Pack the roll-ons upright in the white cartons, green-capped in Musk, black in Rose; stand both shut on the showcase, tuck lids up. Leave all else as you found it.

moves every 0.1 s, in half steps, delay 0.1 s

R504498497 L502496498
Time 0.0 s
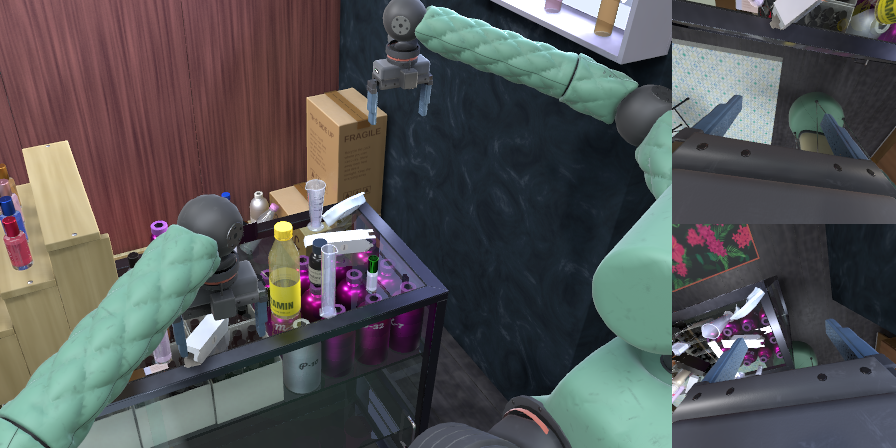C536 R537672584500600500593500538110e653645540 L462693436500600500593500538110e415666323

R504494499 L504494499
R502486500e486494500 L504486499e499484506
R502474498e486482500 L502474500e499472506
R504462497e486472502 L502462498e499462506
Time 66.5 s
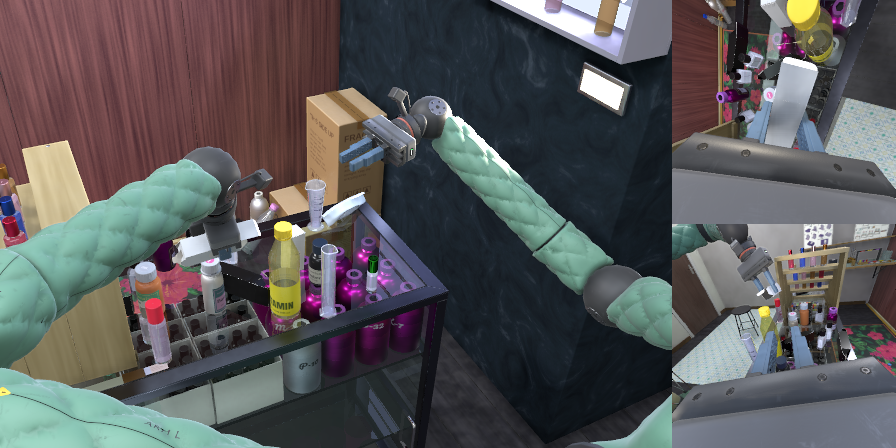C536 R507668531423523441437485576021e639711494 L457678481494586550526550417034e417613336

R455438442556488480500 L518464524532550540500
R457436441555486478500 L520462523533548544500
R457436441553484476500 L519464521533544546500
R457436441553480476500 L519464520531542548500
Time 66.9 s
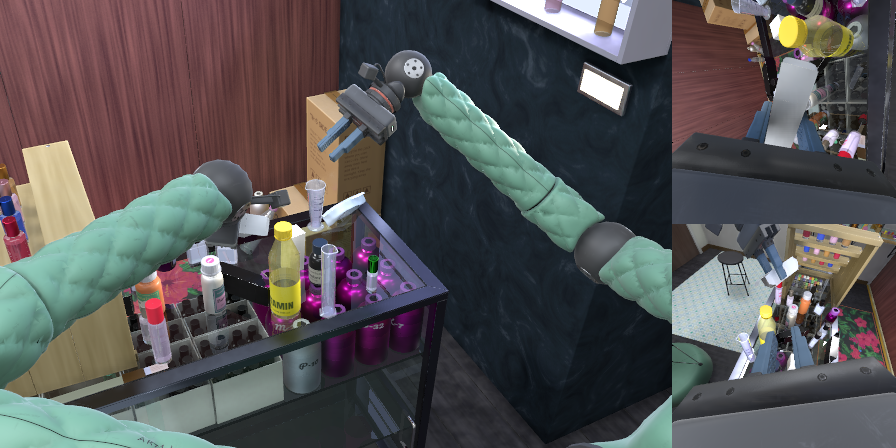C536 R497655518435557450427468560021e631690502 L460671487491570571480569430034e417614332

R460436443551478475500 L517462520531538550500
R460432443551476473500 L519460521532536552500
R462432443547474473500 L519462520530532554500e497514508
R462432443546472471500 L519460520531530558500e498516512
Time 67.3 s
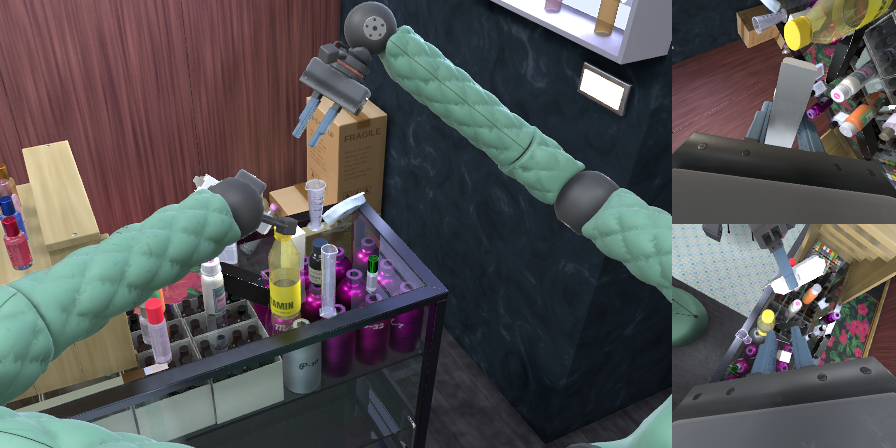C536 R488642507455583466412466533021e616665505 L463664491489549587438565456034e416617330

R462432445544470469500 L519460520531526560500e499518518
R462430445540470468500 L521460517531522560500
R462434445538468466500e405372455 L521460517529516562500
R467444450534470467500e424364452 L516460516529512561500
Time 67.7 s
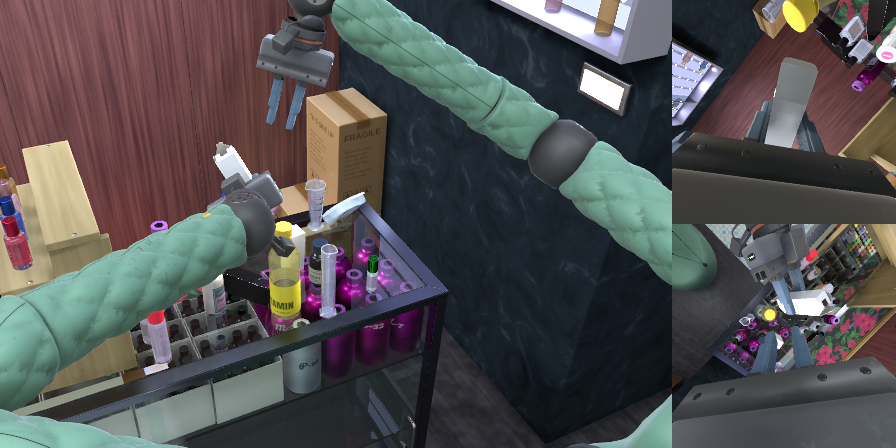C536 R479629495482597486402483504021e598637499 L467656495488524596409537479034e416620332

R476462461525476474500e452380458 L518464516526510557500
R484478470519482479500e460406461 L518468514524506551500
R492498483510490488500e472446474 L516474510518502538500
R497508492505496495500e484476486 L509480507512502525500
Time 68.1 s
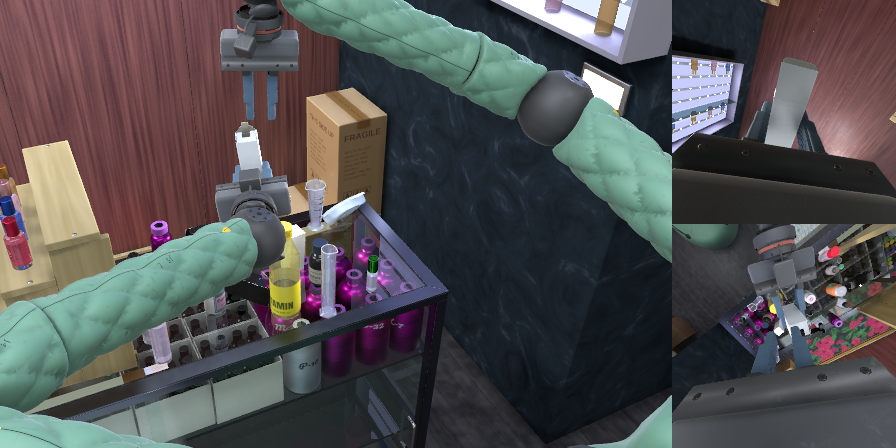C536 R474624489499600499401499489021e592616492 L470651498488504599401505487034e415623336

R502508498e489496494 L507490503506502511500
L504494501503500504500
L502496498
hold
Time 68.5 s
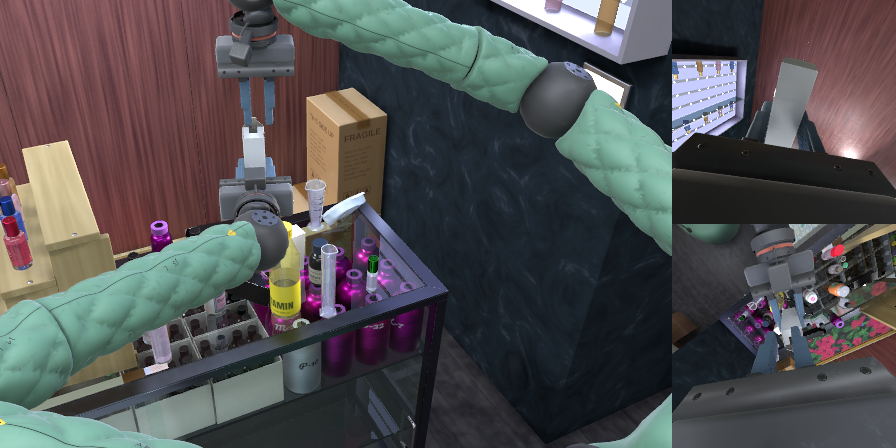C536 R474626489500600500401500488021e593615492 L470650499488501599401500488034e415623337

R504498497
hold
hold
hold
hold
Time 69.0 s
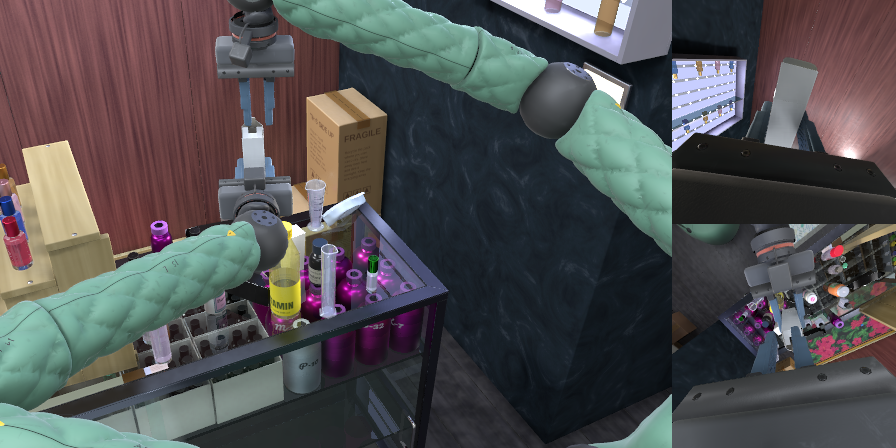C536 R474626489500600500401500488021e593615492 L470650498488501599401501488034e415623337

hold
R506496499
hold
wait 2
R499504506501498494500e480486485
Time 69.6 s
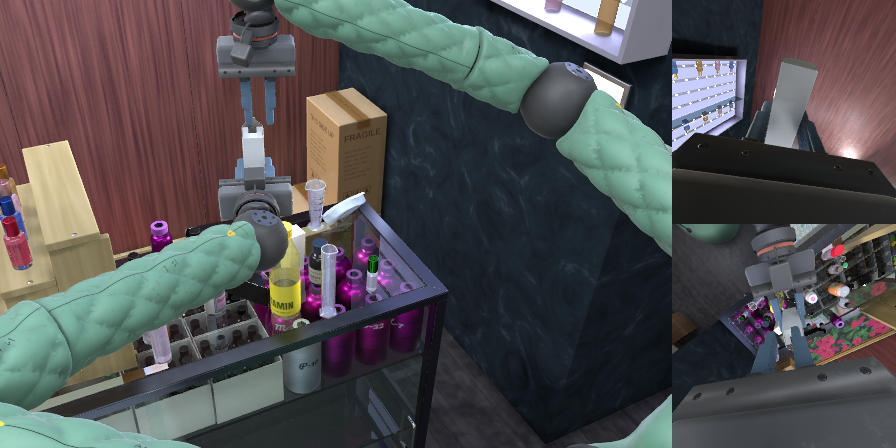C536 R474626489500600500401500488021e593615492 L470650498488501599401501488034e415623337

R496512515500498486500e472468474
R497516519502500484500e467460470
R499518518502500486500e474472473
R502516516e481482482
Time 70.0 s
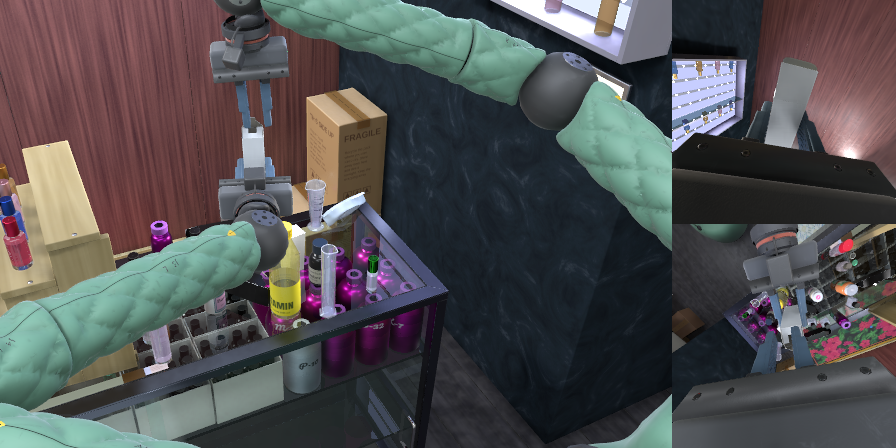C536 R473629492509600501401509488021e590607488 L470650498488501599401501488034e415624336

R505516509e487496492
R505512505e487494492
R502508502e486494490
R500502500e482494488
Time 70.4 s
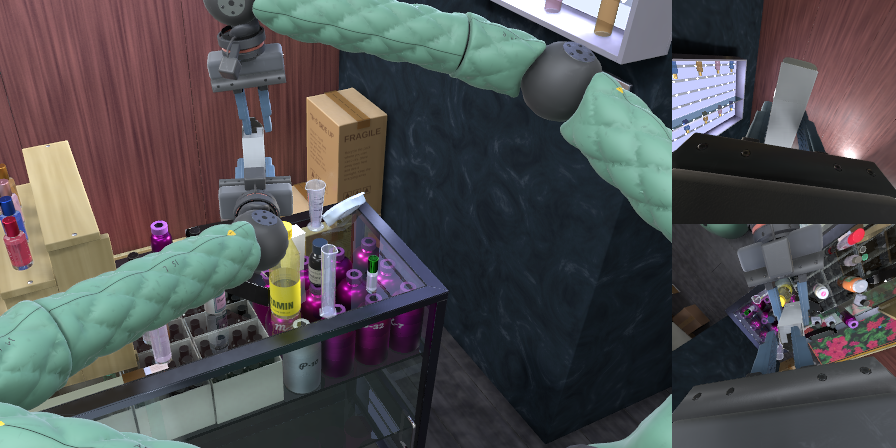C536 R473633494511599501401511487021e591604488 L470650499488501599401501488034e415623337

R498500498500500500490e480494487
hold
R502496498
hold
